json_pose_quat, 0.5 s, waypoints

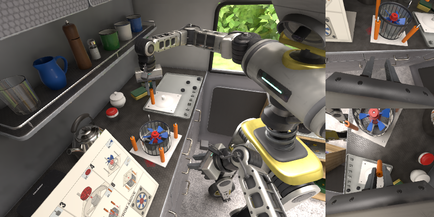R 403 -330 1042, 0 0 -100, 100 -2 0, 16. L 306 -3 930, 48 -51 -71, -73 -68 0, 30. Base. Camera 441 306 1491, -10 -74 -66, -98 20 -8
{"right": {"position": [0.403, -0.330, 1.042], "rotation": [0.001, 0.716, 0.698, -0.002], "gripper": 0.016}, "left": {"position": [0.306, -0.003, 0.930], "rotation": [0.150, 0.848, -0.368, 0.351], "gripper": 0.030}, "base": [0.000, 0.000, 0.000]}

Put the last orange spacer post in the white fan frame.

{"right": {"position": [0.437, -0.265, 1.052], "rotation": [0.001, 0.713, 0.702, -0.002], "gripper": 0.000}}
